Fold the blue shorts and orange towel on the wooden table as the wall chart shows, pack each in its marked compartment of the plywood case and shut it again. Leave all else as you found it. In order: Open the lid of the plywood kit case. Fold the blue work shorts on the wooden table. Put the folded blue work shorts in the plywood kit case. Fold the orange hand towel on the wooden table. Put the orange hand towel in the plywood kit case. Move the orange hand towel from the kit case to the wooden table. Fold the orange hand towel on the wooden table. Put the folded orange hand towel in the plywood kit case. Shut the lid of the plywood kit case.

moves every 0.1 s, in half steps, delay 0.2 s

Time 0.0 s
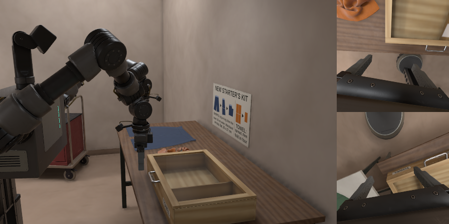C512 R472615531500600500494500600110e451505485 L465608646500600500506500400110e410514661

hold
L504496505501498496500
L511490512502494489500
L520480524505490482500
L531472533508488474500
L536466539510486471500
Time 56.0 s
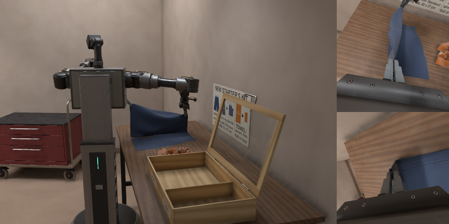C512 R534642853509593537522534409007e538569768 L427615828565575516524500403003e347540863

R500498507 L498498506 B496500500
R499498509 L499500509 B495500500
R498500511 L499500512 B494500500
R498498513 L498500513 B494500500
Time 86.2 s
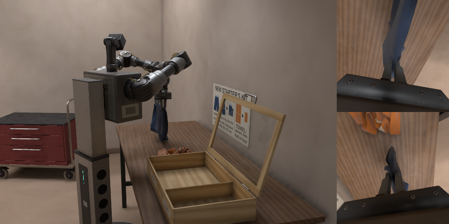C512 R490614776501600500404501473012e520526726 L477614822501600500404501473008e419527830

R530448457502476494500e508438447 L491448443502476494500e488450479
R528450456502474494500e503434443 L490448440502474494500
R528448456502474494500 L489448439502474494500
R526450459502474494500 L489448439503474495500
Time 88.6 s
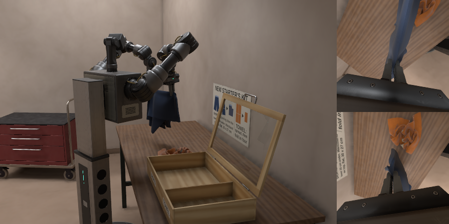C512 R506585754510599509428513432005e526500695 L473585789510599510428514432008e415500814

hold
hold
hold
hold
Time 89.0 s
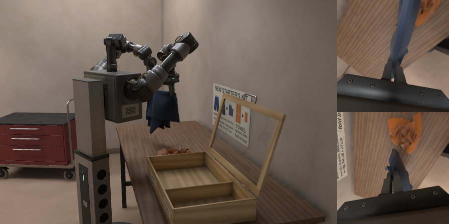C512 R506585754510599509428513432005e526500695 L473585789510599510428514432008e415500814

hold
hold
hold
hold
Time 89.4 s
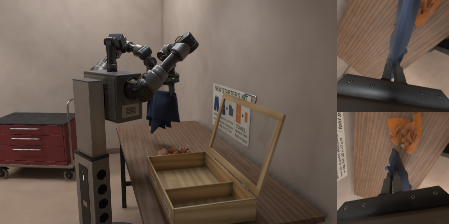C512 R506585754510599509428513432005e526500695 L473585789510599510428514432008e415500814

hold
hold
hold
hold
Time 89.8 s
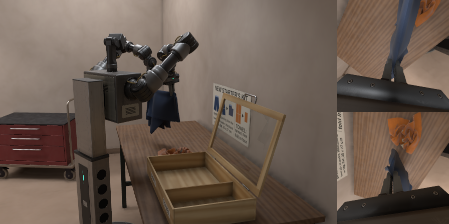C512 R506585754510599509428513432005e526500695 L473585789510599510428514432008e415500814

hold
hold
hold
hold
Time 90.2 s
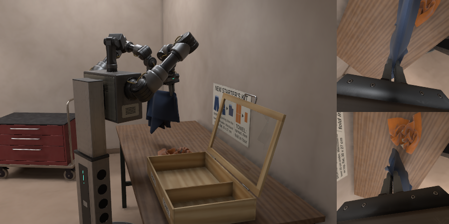C512 R506585754510599509428513432005e526500695 L473585789510599510428514432008e415500814

hold
hold
hold
hold
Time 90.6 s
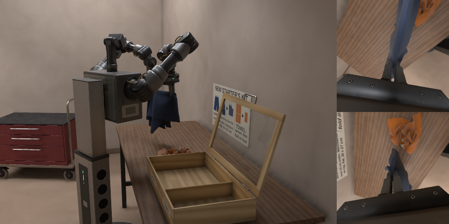C512 R506585754510599509428513432005e526500695 L473585789510599510428514432008e415500814

hold
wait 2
B499500502
B498500509
B495500519
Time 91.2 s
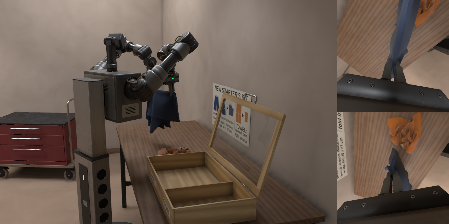C512 R506585754510599509428513432005e526500695 L473585789510599510428514432008e415500814

B492500530
R494498501 B489500540
B486499550
L496498499 B484499558
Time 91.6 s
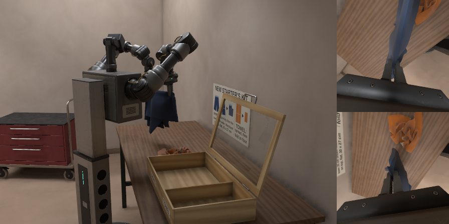C512 R502585758509599509431513429005e525500699 L467585791509599510431514429008e408500813

L496498499 B482499564
R498498499 B480499571
B479499575
L497496498 B478498579
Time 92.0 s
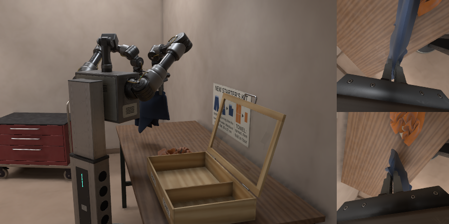C512 R485585768508599511444513418005e518500714 L445585795508599511444514418008e383500806

B478498581
B478498579
B478498577
R503500499 B479498576
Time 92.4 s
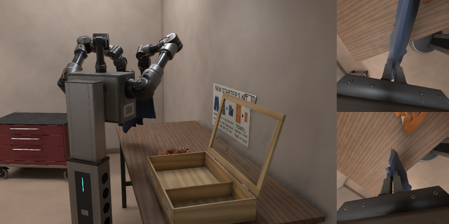C512 R459585777505599512465513407005e504500732 L414585794505599513464514408008e351500791

B480498572
B481499568
B483499560
B485499554
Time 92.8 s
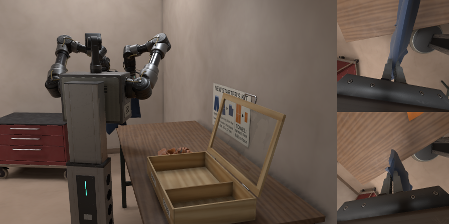C512 R430585780502599513489513401005e482500749 L383585785501599514489514402008e320500763

R504500498 B487499546
L504500501 B490499535
R504500501 B493499525
B497499514
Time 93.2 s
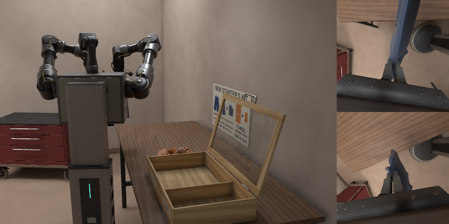C512 R414585778500599514503514401005e472500754 L366585776500599514503514401008e309500749

R505500503 L503498502 B501500505
B507500501
B517500500
B527500501
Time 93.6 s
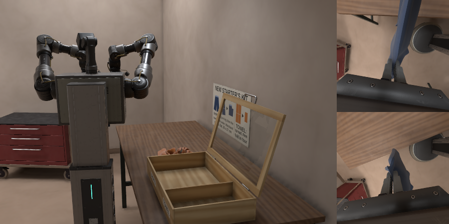C512 R409585777500599514508514401005e468500756 L361585773499599514507514401008e305500744

B537500502
B545500503
R499502504 L498502506 B553500502
B558500502
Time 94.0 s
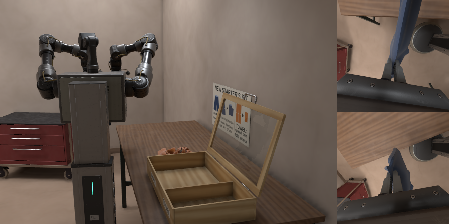C512 R409584787499599514507514401005e468500766 L361584783499599514507514401008e305500754

B565500501
B568500501
B570500500
B570500500
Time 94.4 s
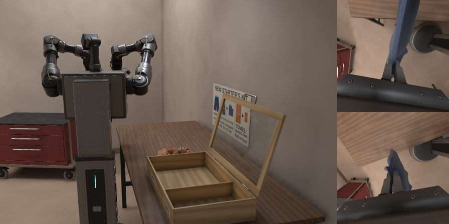C512 R407584811499599514508514401005e466500790 L359585808499599514507514401008e303500778

B569500500
B566500500
B562500500
B557500500
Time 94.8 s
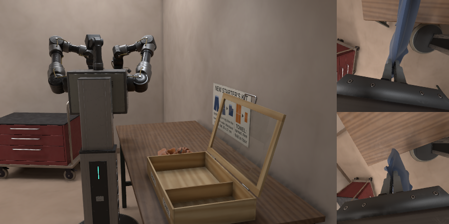C512 R404585842499599513508513401005e464500820 L357585838499599514507514401008e301500808

B549500500
B542500500
B533500500
B522500500
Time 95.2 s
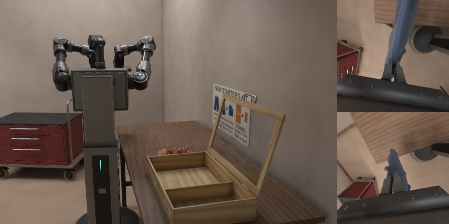C512 R402585867499599513508513401005e462500844 L355585863499599514507514401008e299500832

R500496493502500501500 B513500500
B504500498
B500500491
R502498494 B499500481
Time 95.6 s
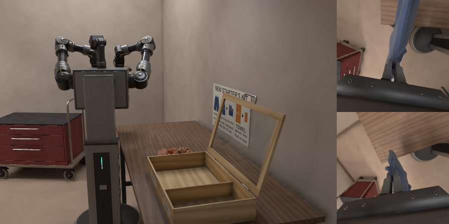C512 R401585877499599513508513401005e461500855 L354585874499599514508514401008e298500843

B500500472
L505500503 B500500463
B500500455
R504500501 B500500448
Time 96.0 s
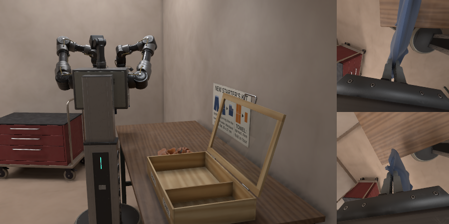C512 R406585875500599514504514401005e465500852 L358585874500599514503514401008e301500847

R503498495 L502498497500500500500 B500500441
B500500434
B499500429
B500500426
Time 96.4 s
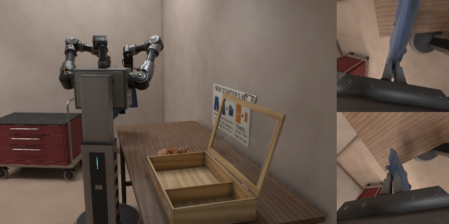C512 R426585871502599514486514402005e482500834 L379585878502599514486514402008e321500862

L501498498 B500500420
R501498498 B500500419
R501498498500502500500 B500500417
B500500417
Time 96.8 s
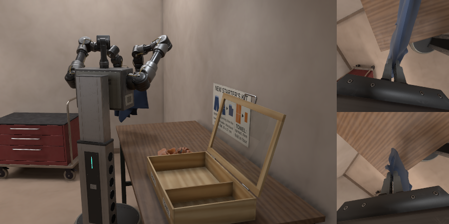C512 R447585861504599513467514406005e493500817 L402585877504599513467514407008e339500872

B500500418
B500500421
B500500423
B499500427
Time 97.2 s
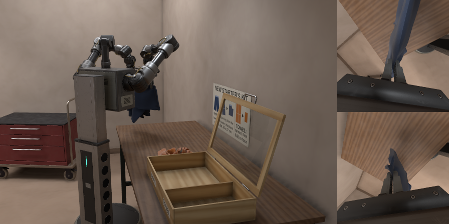C512 R470585843507599511445514418005e503500789 L430585869507599511445514417008e367500880

B499500432
B500500437
B500500445
B500500451
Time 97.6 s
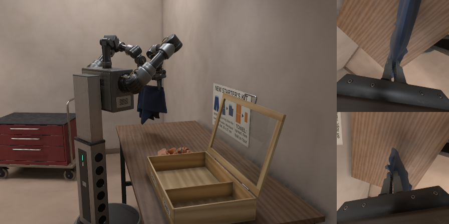C512 R485585823510599509428514432005e507500763 L452585857510599510429514431008e394500882

R498500503 L498498503 B500500461
L496498502 B500500469
B500500478
B500500487
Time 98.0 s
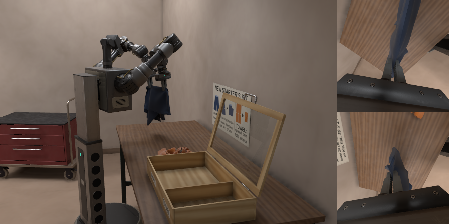C512 R493585808511599508419514443005e505500745 L466585846511599508419514443008e411500879

R499498502500498500500 L496498502
hold
hold
R497500501
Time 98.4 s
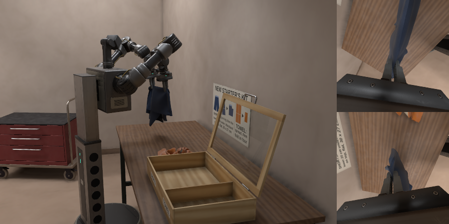C512 R495585803511599508417514447005e505500740 L469585843511599508417514446008e416500878

hold
hold
hold
hold
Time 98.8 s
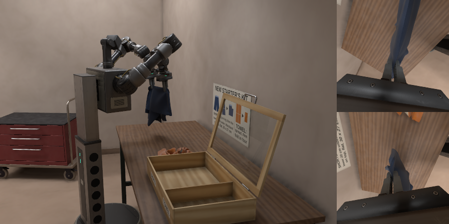C512 R495585804511599508417514446005e505500740 L469585843511599507417514446008e416500878

hold
hold
hold
hold
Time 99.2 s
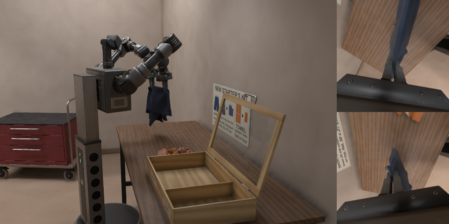C512 R495585804511599508417514446005e505500741 L469585843511599508417514446008e416500878

hold
hold
hold
hold
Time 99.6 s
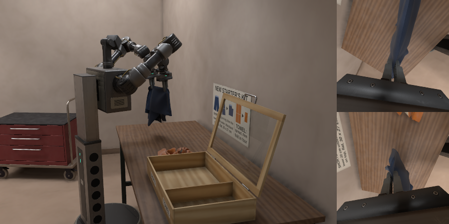C512 R495585804511599508417514446005e505500741 L469585843511599508417514446008e416500878

hold
hold
hold
hold
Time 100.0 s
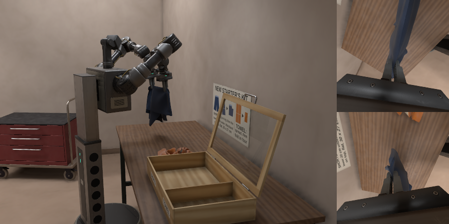C512 R495585804511599508417514446005e505500741 L469585843511599508417514446008e416500878

hold
hold
hold
hold
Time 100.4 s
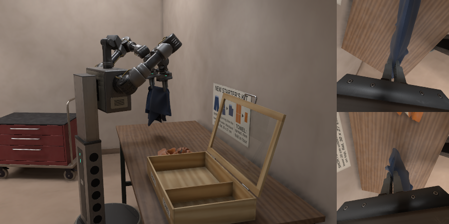C512 R495585804511599508417514446005e505500741 L469585843511599508417514446008e416500878

hold
hold
hold
hold
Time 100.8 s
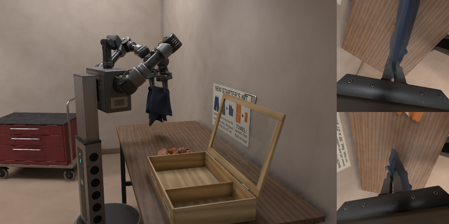C512 R495585804511599508417514446005e505500741 L469585843511599508417514446008e416500878

hold
hold
hold
hold
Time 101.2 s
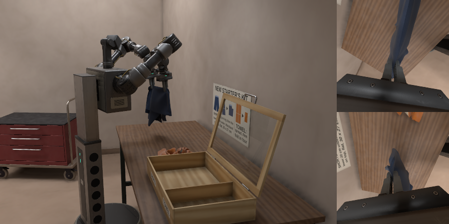C512 R495585804511599508417514446005e505500741 L469585843511599508417514446008e416500878

hold
hold
hold
hold
hold
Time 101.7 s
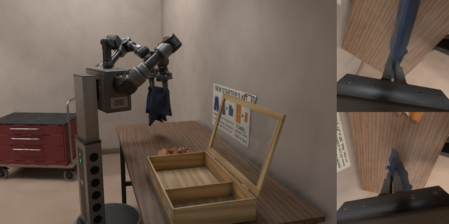C512 R495585804511599508417514446005e505500741 L469585843511599508417514446008e416500878

hold
R500500500 L499500502
R503500509501502498500 L505500511501500498500
R508500520502502497500 L511498522502502497500
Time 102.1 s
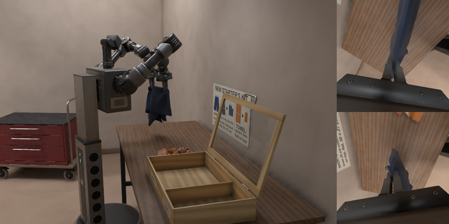C512 R495585804511599508417514446005e505500741 L469585843511599508417514446008e416500878

R512498535503504492500 L519498540505504493500
R517498549504506491500 L526498554504506491500
R521498561505508489500 L531498568505508489500
R524500568507510490500 L536498574505510489500
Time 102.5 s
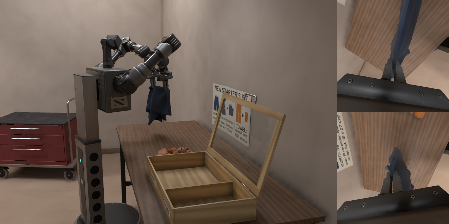C512 R497585808515599509416517448005e504500743 L471585849514599509416517448008e415501880

R524500570506510487500 L540498579508510488500
R527498570506510487500 L541496577509510487500e481510524
R527498570506508487500 L540496576507508486500e481510524
R525498569507508486500 L538496575506508487500e483514525
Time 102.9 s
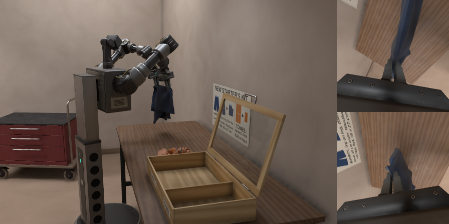C512 R501585822522597511415525454005e500502754 L479585864522597512415525454008e412504886

R524502560506508487500 L537502567506508487500e489518524
R523508548505508489500 L536508554505510489500e496520519
R520518521506508492500 L532518527504508491500e505520513
R517530493505508493500 L528528498502508494500e517520504
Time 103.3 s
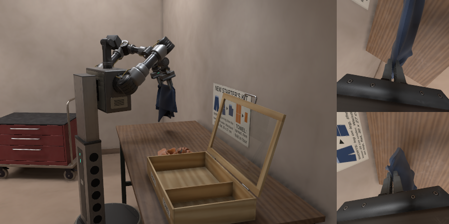C512 R507585836532594514415534461005e493505767 L487585879531594514414534461007e409508891

R513540463502508497500 L522540464502506497500
R508548442501506498500 L518546446501506498500
R504550435500506500500e536510466 L514550437501508498500
R499552434500508500500 L513550439501508498500
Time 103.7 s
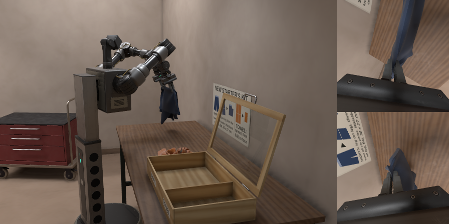C512 R510592833535593514414538466005e496507767 L492592877534593514414537465007e412511891

R497550434500510500500 L509550441500510500500
R494550435500510500500 L508548440500510500500
R495550433500508500500 L509548438500510500500
R496552432499508502500 L510550436500508500500
